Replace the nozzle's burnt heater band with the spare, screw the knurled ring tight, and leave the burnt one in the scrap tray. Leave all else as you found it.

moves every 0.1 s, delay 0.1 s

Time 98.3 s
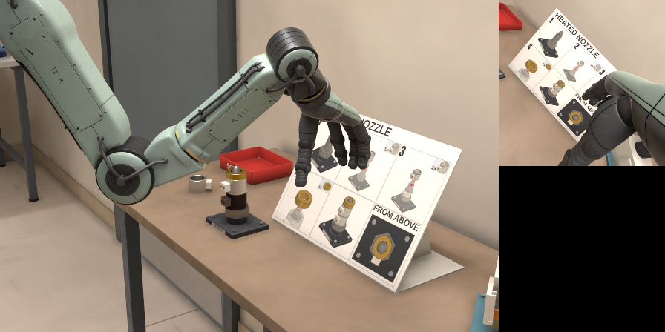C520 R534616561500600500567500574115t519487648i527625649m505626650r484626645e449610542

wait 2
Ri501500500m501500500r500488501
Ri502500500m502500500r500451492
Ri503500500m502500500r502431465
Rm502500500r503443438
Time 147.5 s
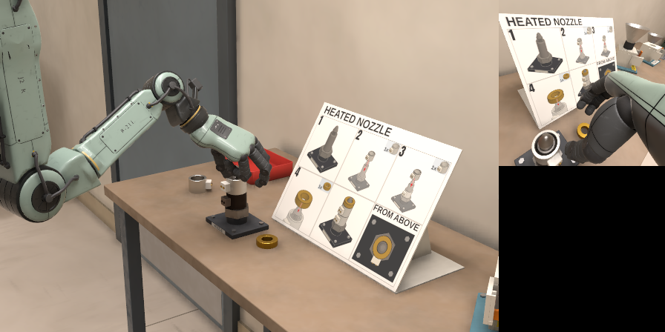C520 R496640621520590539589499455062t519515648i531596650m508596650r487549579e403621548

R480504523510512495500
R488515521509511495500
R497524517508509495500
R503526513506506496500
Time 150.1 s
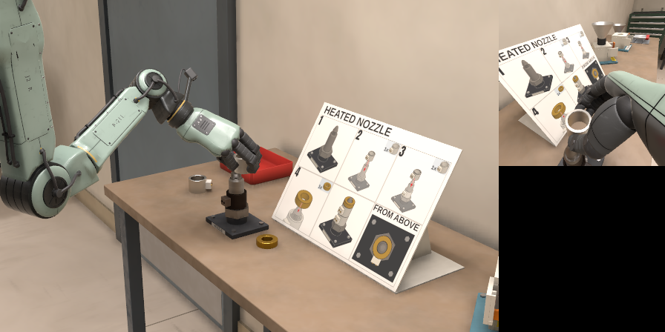C520 R498637625543579544571500429039t519527648i531584650m508585650r487550571e404621551

R525525465500512499500
R525525466500512499500
R525525465499512500500r500501499
R525525465499512500500
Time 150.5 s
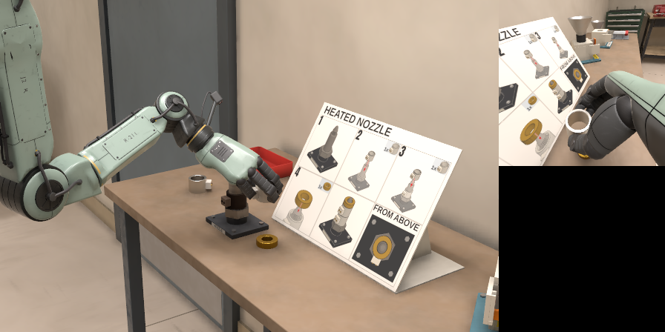C520 R508646611549579537559501419039t519527648i531584650m508585650r487550568e404621549

R524527467499512499500
R523529468500512499500
R519530473500511500500
R514530481499510500500
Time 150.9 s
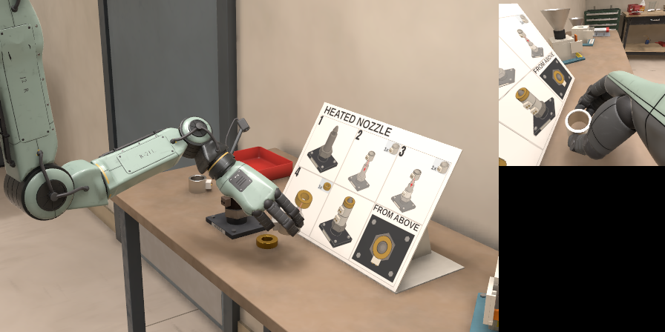C520 R521660594556579526542501409039t519527648i531584650m508585650r487551568e406621551

R508526489499507500500
R503521496500504500500
R500513499
R499504500
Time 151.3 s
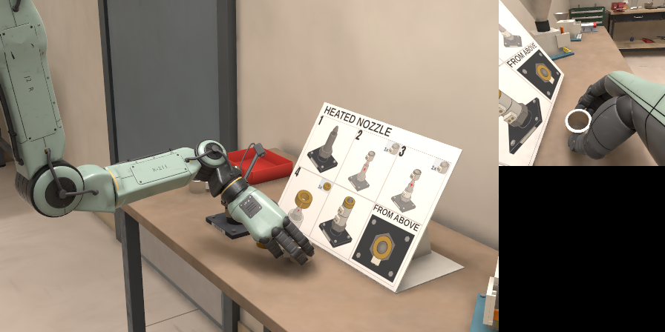C520 R525671588558579520532500405039t519527648i531584650m508585650r487551568e410621553

hold
hold
Rt503525493i499486497m500487496
Rt501512498i499494499m500494499
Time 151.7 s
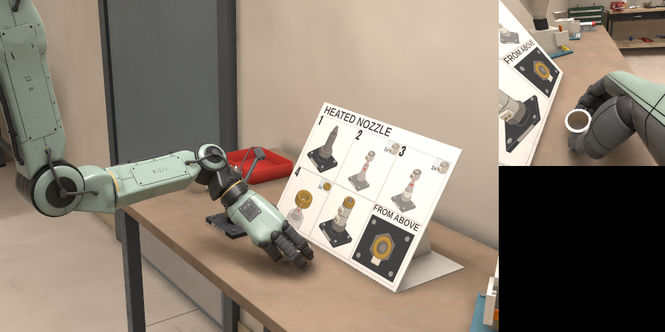C520 R525672588558579520532500405039t519527648i531584650m508585650r487551568e410621553

Rt499500500i499500500m499500500
R500500500500499499500t500499500i499501500m500501500
R500499500
R499496500500499500500t500500499i500501500m500501500
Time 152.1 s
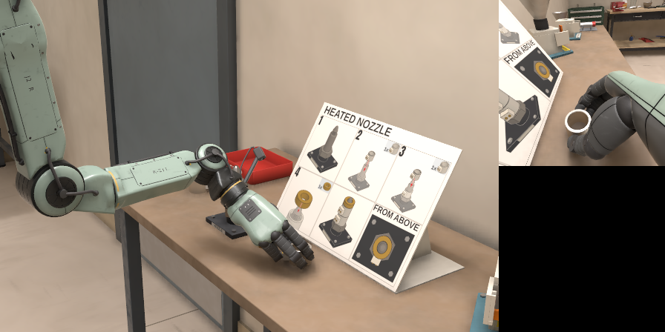C520 R525672588558579520533500405042t519525649i530586650m508586650r487551568e410621553

R494482499500498500500t500499500i500502500m500502500
R487468499500497500500t500495500i500506500m500506500r500499502
R475465504500494500500t500491501i500509500m500508500r500498506
R464469510500490500500t500492500m500508500r500499506
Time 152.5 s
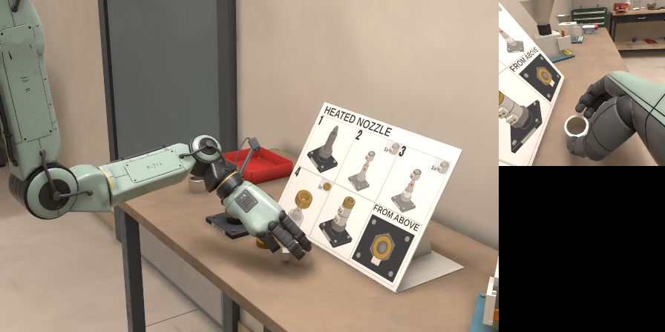C520 R522665588558579522535500406047t519523648i530589650m508589650r487551568e407621551

R457475515500488499500t500496500r500499507
R456481518500488499500m500502500r500499506
R459484525500488500500r500499505
R463486533501487500500
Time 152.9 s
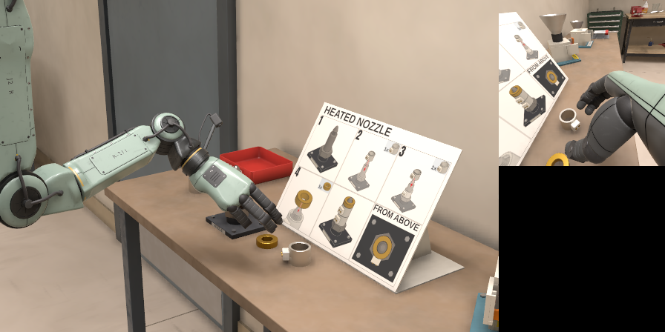C520 R506654593555578530548500412062t519516649i530596650m508597650r487549576e396621540

R471490540501487500500
R479493546500487501500
R487498551500487501500
R493505551501488500500
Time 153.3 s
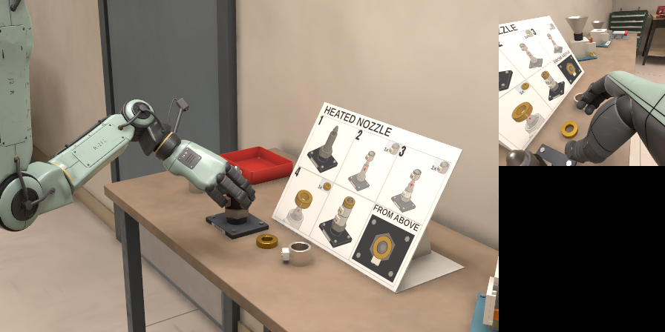C520 R491648612548578540565499424062t519515649i530596650m508597650r487549579e396621538

R499516543501489500500
R504524533501490500500
R506525521501494501500
R506522511
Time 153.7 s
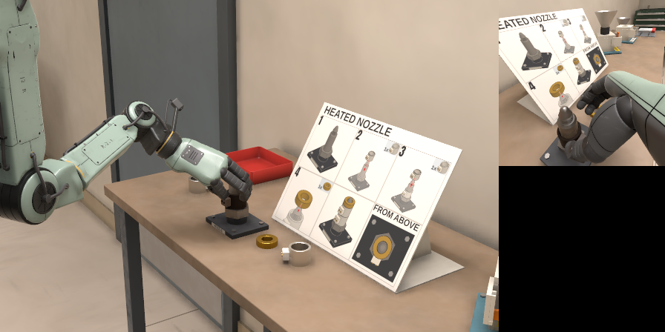C520 R489654631541578548576499435062t519515649i530596650m508597650r487549579e401621545

R504513505
hold
hold
hold
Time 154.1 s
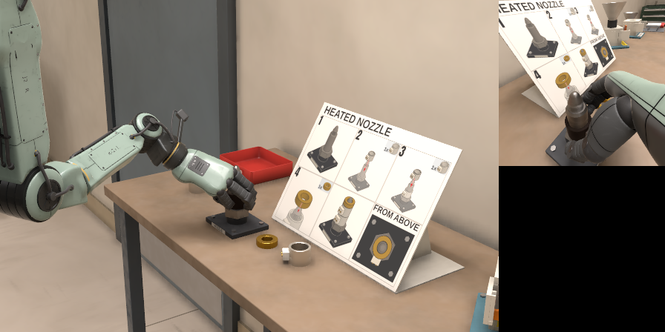C520 R491660634540578549577500437062t519515649i530596650m508597650r487549579e402621547

hold
R500499501
Re500508500
Re500514500
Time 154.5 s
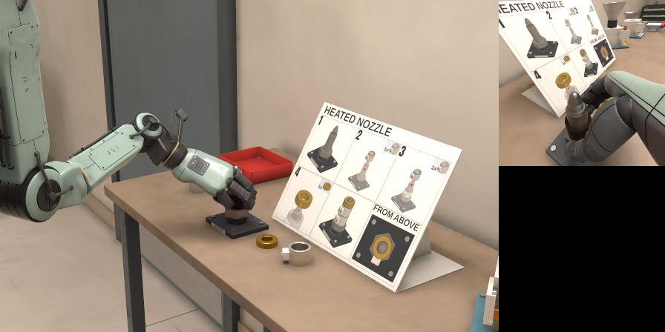C520 R491660634539578549577500437062t519515649i530596650m508597650r487549579e402621547

Re500516500
Re500516501
R500500500e501515501
R500501500e500512501
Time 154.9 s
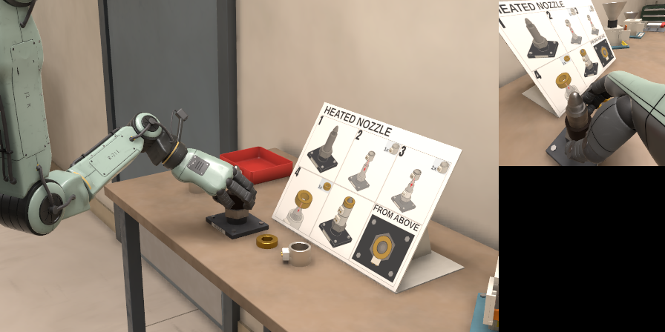C520 R491660634539578549578500437062t519515649i530596650m508597650r487549579e402628548

Re500507501
hold
hold
Rt500501500i500499500m500499500
Rt500505500i500496500m500495500
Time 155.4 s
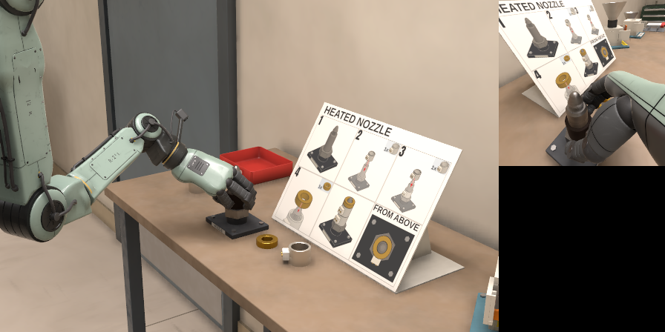C520 R491660634539578549577500437062t519515649i530596650m508597650r487549579e402631548

Rt500508500i500492500m500492500
Rt500510500i500490500m500490500
Rt500511500i500489500m500490500
Rt500509500i500499500m500495500
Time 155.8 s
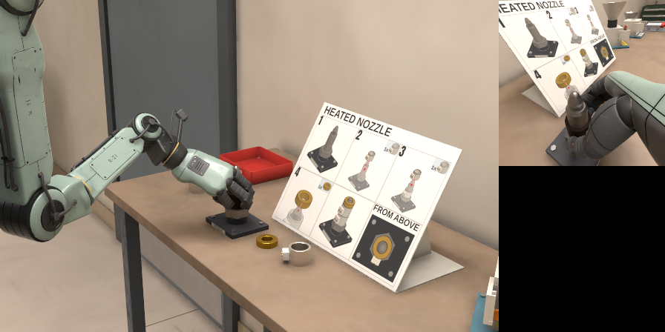C520 R491660634539578549577500437047t519523649i530589650m508589650r487549579e402631548

Rt501502499i500498499m500498499
Rt501513497i499492498m500493497r500500497
Rt502523494i499486497m500487495r500500496
Rt502525493i499486497m499486495
R500498500t502527492i498484496m499484495r500500497
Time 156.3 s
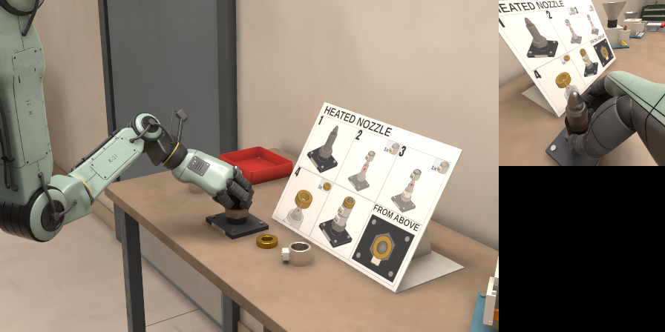C520 R491660634539578549577500437040t520527648i531586650m508586650r487549578e402631548

R500485500r500500497
R500467500r500500497
R500454500r500501497
R500449501r500501497
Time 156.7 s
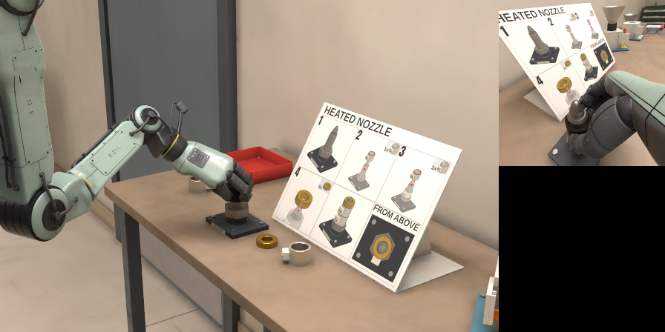C520 R491653634540578549577500437039t519527648i531585650m508585649r487549573e403631549

R501456512500497500500
R503468527500493500500t503528493m500486496r500501497
R505485541500491499500
R506501549500490499500
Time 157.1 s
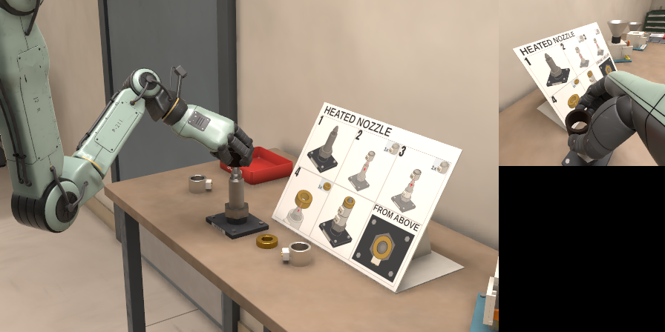C520 R492634639537578551581500441039t519527648i530585650m508585650r487550569e408630558

R506510551500489500500t503528492r500501499
R506512551500489500500
R506512550501489500500
R506512551501489500500
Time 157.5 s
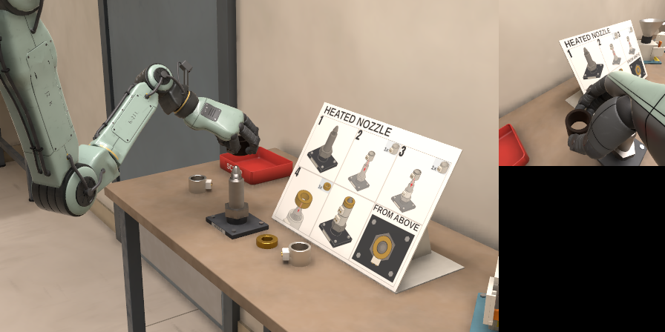C520 R494637662529578555589500454039t519527648i531585650m508585650r487551568e413628570

R505513551501489500500
R505513551501489500500
R506513551501489500500
R506513550501489500500
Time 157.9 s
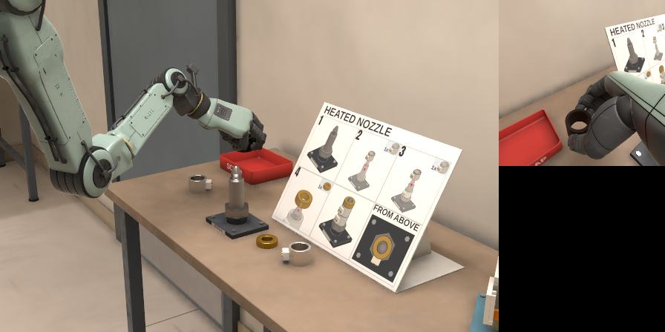C520 R496643685519578560595500469039t519527648i531585650m508585650r487551567e419623582

R506513550500489500500
R506513550500490500500
R506513546501491500500
R505513540501491500500
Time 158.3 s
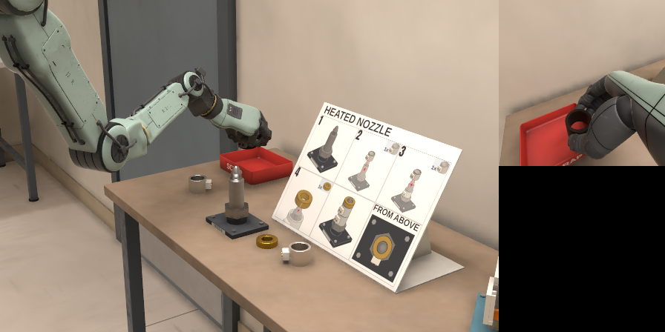C520 R499649708509578562599500485039t519527648i531585650m508585650r487551567e426615597

R504515535501492500500
R504518527501493500500
R503517518501494500500
R501510508
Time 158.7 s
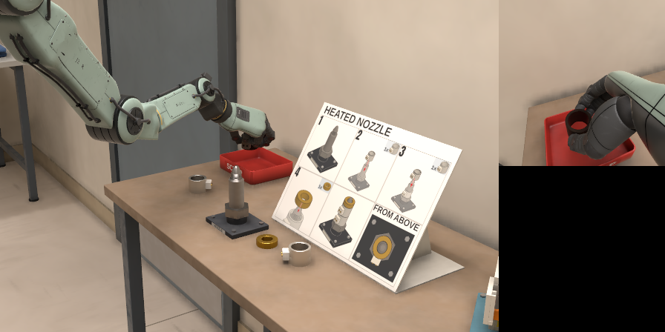C520 R500656724501578563600500498039t519527648i531585650m508585650r487551567e432605609

hold
hold
hold
R501511500
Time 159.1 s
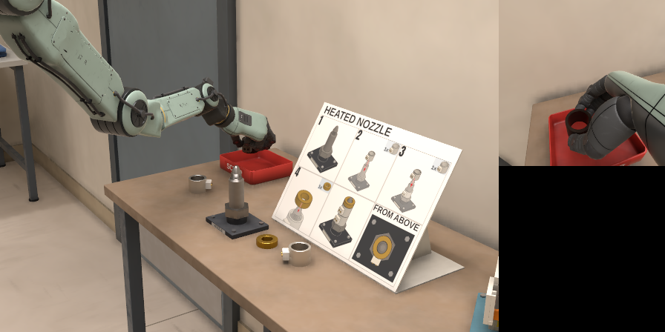C520 R500658727499578563600500501039t519527648i531585650m508585650r487551567e433602610

R501522500
R500524500
R500521499
R500517499
